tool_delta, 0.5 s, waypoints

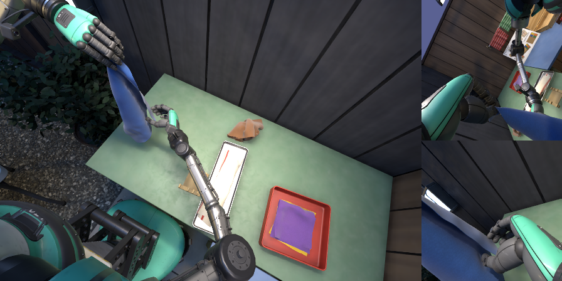R -192 624 403, -90 26 35, 36 1 93, 31, tips 15 24 125, 21 71 125, 4 70 125, -12 71 122, -27 72 109. L -229 367 386, 56 82 -5, -56 42 71, 0, tips 13 -41 124, 21 -48 125, 4 -48 126, -13 -47 122, -28 -49 109. Base. Camera 1560, 5 90 43, 100 -5 0

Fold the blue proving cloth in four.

R501501502500500500484t500508500i500491500m500491500r500490500l500492500 L500500500t505478491i499510496m501508496r500499500l500500500 B500500500
